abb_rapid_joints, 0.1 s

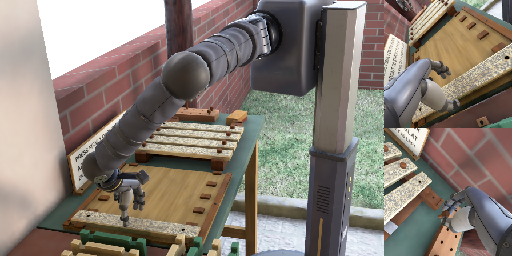R joints 56 49 -76 106 44 -54 38, 541 -157 107, 0 0 -100, 90 44 0, 9, tips 15 35 124, 24 60 125, 6 59 125, -10 40 59, -21 39 54. L joints 77 98 -123 87 143 -54 -120, 262 525 46, 0 0 -100, -28 96 0, 61, tips 15 -9 124, 24 -85 126, 7 -84 125, -10 -40 66, -22 -39 59. Torso joints 773. Base. Camera -424 1211 691, 52 -76 -39, -83 -55 -5
T_ROB_R: MoveAbsJ [56.3,48.8,-75.9,106.3,43.9,-53.6,37.8], vmax, fine, tool0;
T_ROB_R: g_MoveTo 9.4;
T_ROB_R: Set_thumb [15.4,35.2,124.1];
T_ROB_R: Set_index [24.1,59.9,124.8];
T_ROB_R: Set_middle [6.2,59.1,125.4];
T_ROB_R: Set_ring [-9.5,40.2,59.1];
T_ROB_R: Set_little [-21.1,39.4,53.6];
T_ROB_L: MoveAbsJ [77.1,97.9,-122.7,86.5,143.4,-54.3,-119.9], vmax, fine, tool0;
T_ROB_L: g_MoveTo 61.0;
T_ROB_L: Set_thumb [15.1,-8.5,124.5];
T_ROB_L: Set_index [24.2,-84.7,125.6];
T_ROB_L: Set_middle [6.7,-84.3,125.2];
T_ROB_L: Set_ring [-9.6,-39.9,65.7];
T_ROB_L: Set_little [-21.6,-38.6,59.2];
Set_torso [773.4];
Set_base [0.0,0.0,0.0];

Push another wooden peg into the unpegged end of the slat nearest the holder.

T_ROB_R: MoveAbsJ [59.1,41.7,-77.6,101.6,47.6,-53.1,31.3], vmax, fine, tool0;
T_ROB_R: g_MoveTo 0.0;
T_ROB_R: Set_thumb [16.2,50.1,119.3];
T_ROB_R: Set_index [21.9,52.4,122.7];
T_ROB_R: Set_middle [6.0,50.6,121.5];
T_ROB_R: Set_ring [-9.5,41.3,56.7];
T_ROB_R: Set_little [-20.9,39.9,52.5];
T_ROB_L: MoveAbsJ [77.1,98.1,-122.6,86.6,143.3,-54.4,-119.8], vmax, fine, tool0;
T_ROB_L: g_MoveTo 61.3;
T_ROB_L: Set_thumb [15.2,-8.3,124.5];
T_ROB_L: Set_index [24.2,-84.0,125.6];
T_ROB_L: Set_middle [6.7,-84.0,125.3];
T_ROB_L: Set_ring [-9.7,-39.8,65.7];
T_ROB_L: Set_little [-21.3,-38.9,58.5];
